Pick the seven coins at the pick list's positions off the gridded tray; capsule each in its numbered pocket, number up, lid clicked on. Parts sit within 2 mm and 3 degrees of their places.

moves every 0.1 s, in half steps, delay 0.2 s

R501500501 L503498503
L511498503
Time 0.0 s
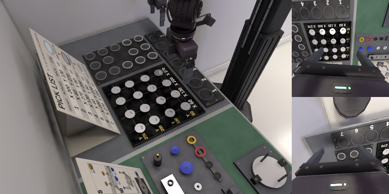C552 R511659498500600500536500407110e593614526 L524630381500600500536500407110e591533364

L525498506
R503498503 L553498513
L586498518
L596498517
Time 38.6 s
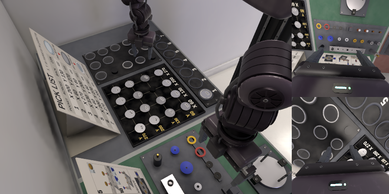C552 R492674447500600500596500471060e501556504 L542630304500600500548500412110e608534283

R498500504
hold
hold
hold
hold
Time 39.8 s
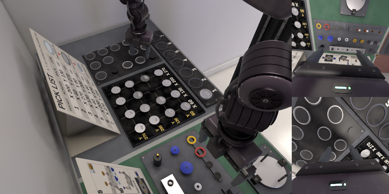C552 R491675448500600500596500471060e501556504 L542630304500600500548500412110e608534283

R503526500
R501520501
R501512501
hold
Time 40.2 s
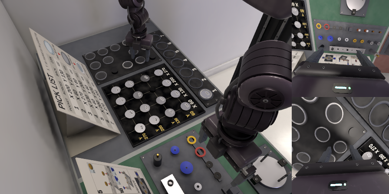C552 R491680448500600500596500471060e500558502 L542630304500600500548500412110e608534283

hold
R503498500500500500480
hold
hold
R501500501
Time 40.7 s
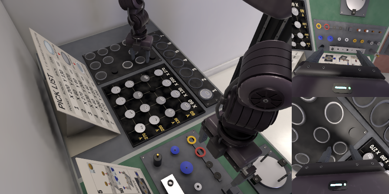C552 R491681448500600500596500471060e500559502 L542630304500600500548500412110e608534283

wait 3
R501500501500500500493
R501500501500500500504
hold
hold
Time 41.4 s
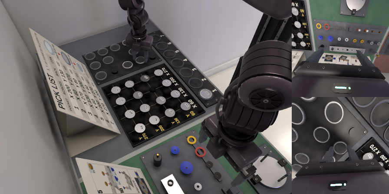C552 R491681448500600500596500471045e500559502 L542630304500600500548500412110e608534283

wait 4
R501494501
R504486499
R513476493
R527470485e497488503
R552474473e493496493
R571482461e489510483
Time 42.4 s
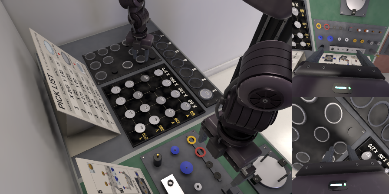C552 R492678448500600500596500471045e500558503 L542630304500600500548500412110e608534283

R581490455e487522474
R585496453e484530463
R588500453e482532457
R586500455e483538447
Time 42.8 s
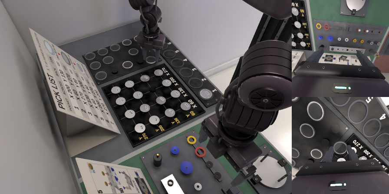C552 R506674440500600500596500471045e499559500 L542630304500600500548500412110e608534283

R586500455e486544442
R584498455e489546436
R584498455e494550429
R584500455e501554425
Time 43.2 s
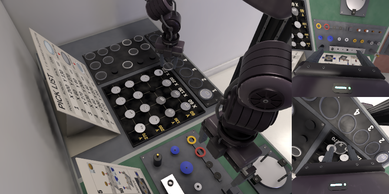C552 R524674429500600500596500471045e495568489 L542630304500600500548500412110e608534283

R578504457e510552425
R569508463e515546431
R555512474e514538448
R539516483
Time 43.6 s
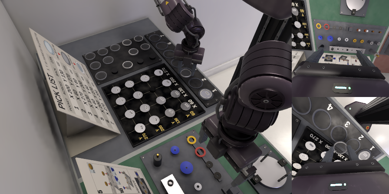C552 R542674418500600500596500471045e495580473 L542630303500600500548500412110e608534283

R520512492
R509506497
hold
hold
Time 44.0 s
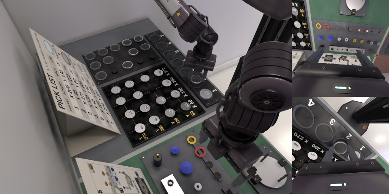C552 R551677413500600500596500471045e499586464 L542630303500600500548500412110e608535283

hold
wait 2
R500500506
hold
hold
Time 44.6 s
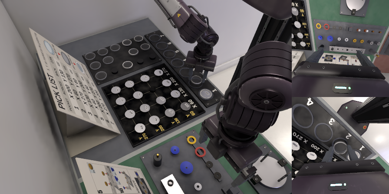C552 R551678413500600500596500471045e499587464 L542630303500600500548500412110e608534283

hold
R500510500
R500520500
R501520501
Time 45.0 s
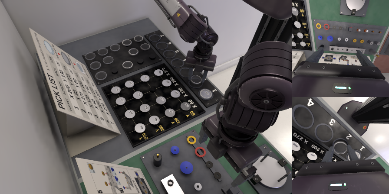C552 R551678413500600500596500472045e499586464 L542630303500600500548500412110e608534283

R503516503
hold
R501504501499500501510
R500502503
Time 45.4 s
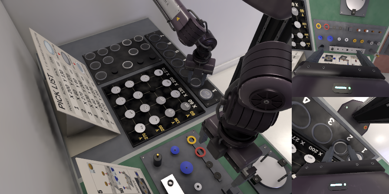C552 R551682413500600500596500471045e500588464 L542630303500600500548500412110e608534283

hold
hold
hold
hold
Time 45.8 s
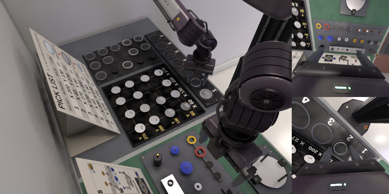C552 R551683413500600500596500472055e500588464 L542630303500600500548500412110e608535283

R501490501
R500482500
R490474493
R479470481500502500497
R462472462500504500500e484482477
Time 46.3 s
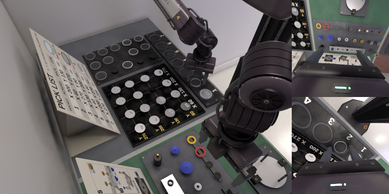C552 R551680413500600500596500471055e499587464 L542630303500600500548500412110e608534283

R444478446500506500500e481478468
R433486437500506500500
R433492434500504500500
R433496434500504500500
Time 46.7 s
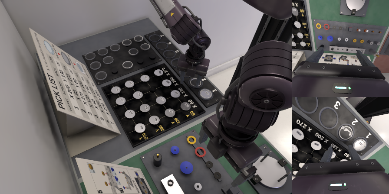C552 R541675403500600500595500468052e496584460 L542630303500600500548500412110e608534283

R433498434500506500500
R433498434500506500500
R433498434500506500500e497484453
R430498434499506501500e499482449
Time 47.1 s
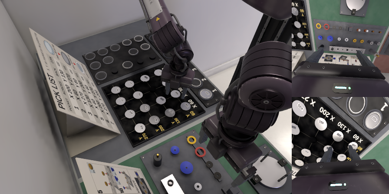C552 R525674388500600500593500464052e495581452 L542630303500600500548500412110e608534283

R431498435499506501500e503486448
R434498436499506501500e506488445
R434498436499504501500
R438500440500504500500
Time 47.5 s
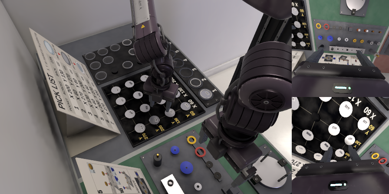C552 R509674373500600500592500460052e495578442 L542630303500600500548500412110e608534283

R445502447500506500500
R459508462499504501500
R471510475
R482508487
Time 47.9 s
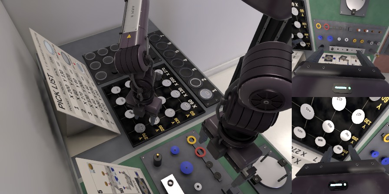C552 R496675359500600500590500457052e498576429 L542630303500600500548500412110e608535283

R493504496
hold
hold
R500498503
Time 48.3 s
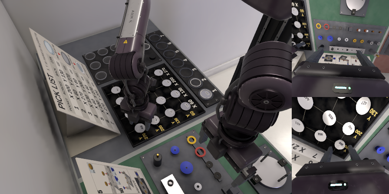C552 R492677356500600500590500457052e501576423 L542630303500600500548500412110e608534283

hold
R503500503
R503512506
R500526508
R501526507
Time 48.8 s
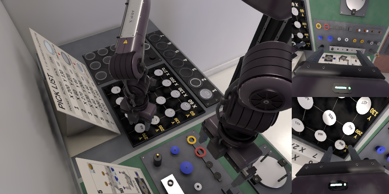C552 R492677356500600500590500457052e501576423 L542630303500600500548500412110e608535283

R501520507500502500481
R500512503
hold
R501500504
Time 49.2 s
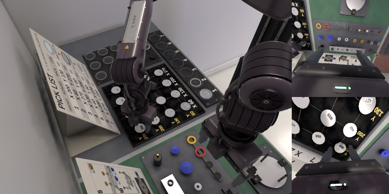C552 R492683357500600500590500456052e503578422 L542630303500600500548500412110e608535283

hold
hold
R503498503
hold
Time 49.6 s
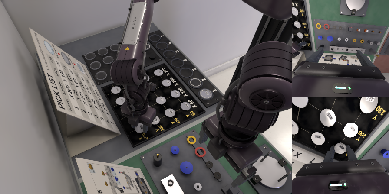C552 R492683357500600500590500456039e503578422 L542630303500600500548500412110e608535283

R503498503500500500493
R503498503500500500504
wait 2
R503490503
R504480504
R512472513500498500500
R522466526
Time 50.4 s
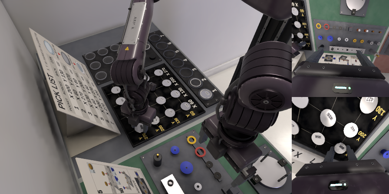C552 R492683357500600500590500456039e503578422 L542630303500600500548500412110e608535283

R540468545500498500500e470492547
R556474560499496499500e471496557
R566484567500494500500
R571492570500494500500
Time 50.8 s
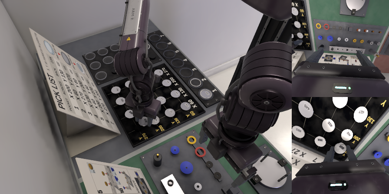C552 R498676362500600500590500457039e498577430 L542630303500600500548500412110e608535283

R571496570500494500500
R571498570501494499500
R570500569501496499500
R570500569500496500500e500508538
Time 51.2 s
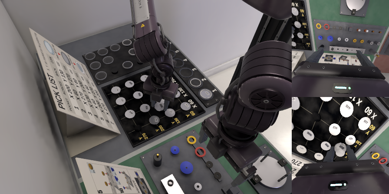C552 R513674377499600499592500461039e494579444 L542630303500600500548500412110e608534283

R568500570500494500500e502508537
R568500570500494500500e503510535
R570500569500496500500e506512533
R570500569501496499500e509512530
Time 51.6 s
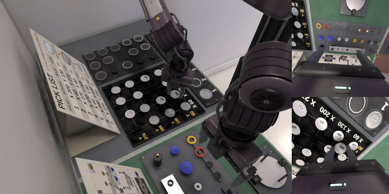C552 R528674391499600500594500465039e495581454 L542630303500600500548500412110e608534283

R563504564501494499500e510512529
R555508556e510514526
R544514544500496500500e509512519
R533516532e507510513
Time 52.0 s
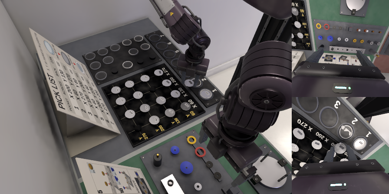C552 R544674406500600500595500469039e497584461 L542630303500600500548500412110e608534283

R518512519
R508506509
R504502504
hold
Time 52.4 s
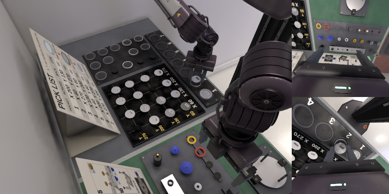C552 R551677413500600500596500470039e499587464 L542630303500600500548500412110e608534283

hold
R500508503
R500516503
R500516503
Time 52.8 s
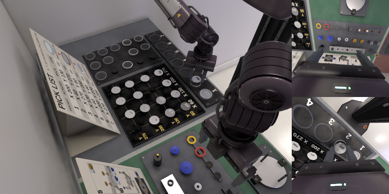C552 R551678413500600500596500470039e499587464 L542630303500600500548500412110e608534283

R501514501
R501508501
R501502501
hold
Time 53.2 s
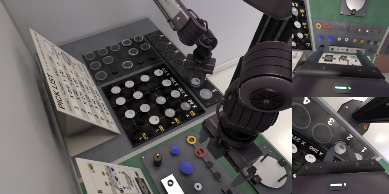C552 R551682413500600500596500470039e500588464 L542630303500600500548500412110e608534283

R500500503499500499510
hold
hold
hold
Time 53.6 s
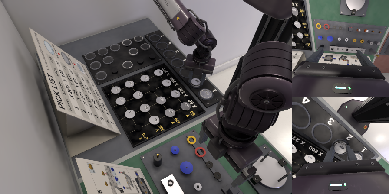C552 R551682413500600500595500470039e500587465 L542630303500600500548500412110e608534283

R501500501
hold
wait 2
R500492503
R498484504
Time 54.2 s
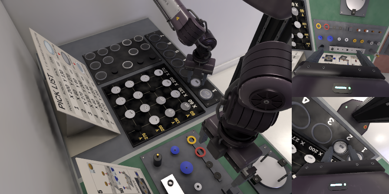C552 R551682413500600500596499470049e500587465 L542630303500600500548500412110e608534283

R484476504
R466470505500500503515
R437474509
R410480513500500500500e472446540
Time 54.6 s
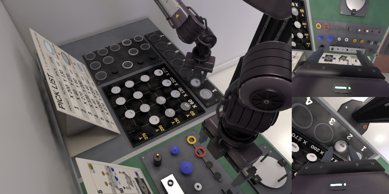C552 R550679413500600500596499470049e499586466 L542630303500600500548500412110e608534283

R396488512
R392496513
R392498513
R392498513
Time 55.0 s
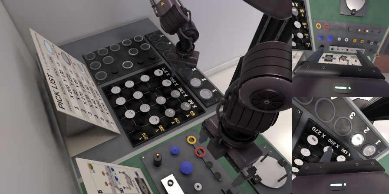C552 R531674415500600500596500471062e494576474 L542630303500600500548500412110e608534283

R393500512
R392500511e491470511
R391498512
R391498512
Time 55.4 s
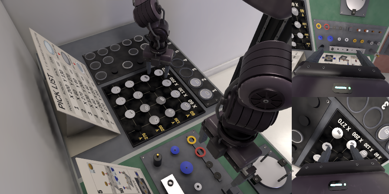C552 R507674418500600500596500471064e492568482 L542630304500600500548500412110e608534283

R392498513
R393498512
R393498512500498500500
R395498511e486492464
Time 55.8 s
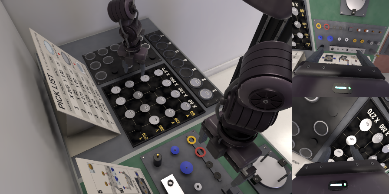C552 R482674421500600500596500471064e491564483 L542630304500600500548500412110e608534283

R403500511
R413502510
R433506508
R453506506
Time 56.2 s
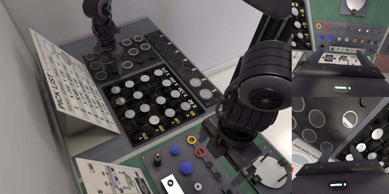C552 R459674424501600500596499472064e488562477 L542630304500600500548500412110e608534283

R476506503
R490504504
hold
hold
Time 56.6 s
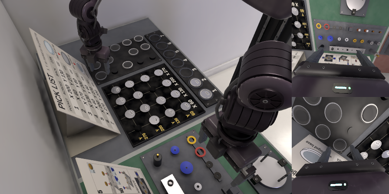C552 R447676425501600500596499472064e487563471 L542630304500600500548500412110e608534283

hold
hold
hold
R503498500
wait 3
R504510502
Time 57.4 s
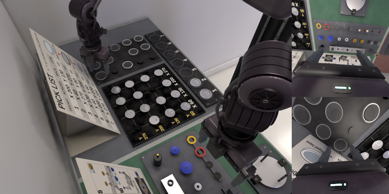C552 R447676425500600500596500472064e487564471 L542630304500600500548500412110e608534283

R506524503
R506526503
R503522500500500500478
R501512499
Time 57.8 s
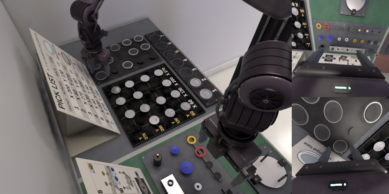C552 R447680425500600500596500471064e488565470 L542630304500600500548500412110e608534283

R503504503
hold
hold
hold
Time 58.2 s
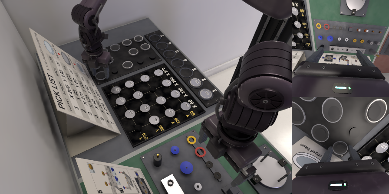C552 R447683425500600500596500471051e488567468 L542630304500600500548500412110e608534283

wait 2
R503490500
R506482500
R517472501
R535468500
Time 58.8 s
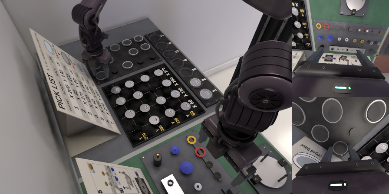C552 R447682425500600500596500471050e488567468 L542630304500600500548500412110e608534283

R565470497
R592476493e504486537
R606486491e506492530
R611494490e508502523
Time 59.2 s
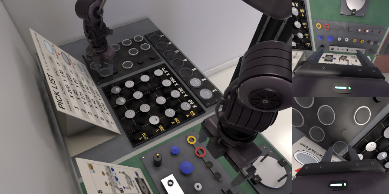C552 R455676424500600500596500471050e489563476 L542630304500600500548500412110e608534283

R611500490e508510514
R609500488500500500500e507512507
R611500490e506514503
R612498491e504518496
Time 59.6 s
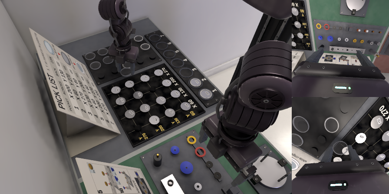C552 R479674421500600500596500471050e490563482 L542630304500600500548500412110e608534283

R611498492e505522490
R609500491e505526482
R612500491e505530473
R611500490e504534466
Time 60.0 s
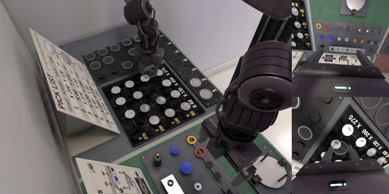C552 R504674418500600500596500471050e492567482 L542630304500600500548500412110e608534283

R611500490
R609500491
R599504492500500500490
R588508494
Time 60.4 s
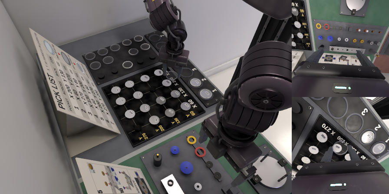C552 R528674416500600500596500471050e493575476 L542630304500600500548500412110e608534283

R569512495
R550516497e514524471
R528512501
R511506500
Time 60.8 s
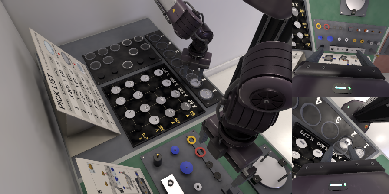C552 R548676413499600500596501471049e498585466 L542630303500600500548500412110e608534283

hold
hold
hold
hold
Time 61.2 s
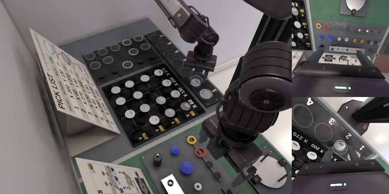C552 R551678413500600500596500471049e499587464 L542630303500600500548500412110e608534283

hold
R501500504
hold
R500500503
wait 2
R500508503
R500516503
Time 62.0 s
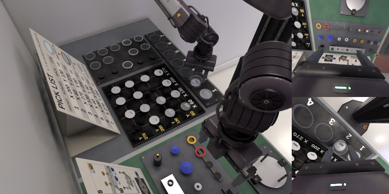C552 R551678413500600500596500471049e499587464 L542630303500600500548500412110e608534283

R501516501
R501512501
R503508503
R503506503
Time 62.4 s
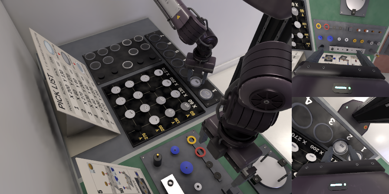C552 R551681413500600500596500471049e499587464 L542630303500600500548500412110e608534283

R501508501
R500510503
R500516503
R500520503
